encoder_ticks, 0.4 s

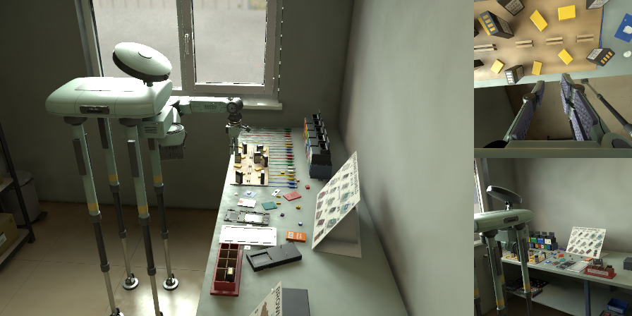R joints -106 100 74 124 72 97 -14, 508 251 908, 0 -1 -100, -12 -99 1, 31. Torso joints 609. Base. Camera 639 -1602 1809, -6 89 -46, 100 6 0
846,3188,2895,3462,2871,3148,1884,31,609,0,0,2048

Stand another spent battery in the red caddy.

809,3178,2943,3330,2925,3146,2027,31,609,0,0,2048
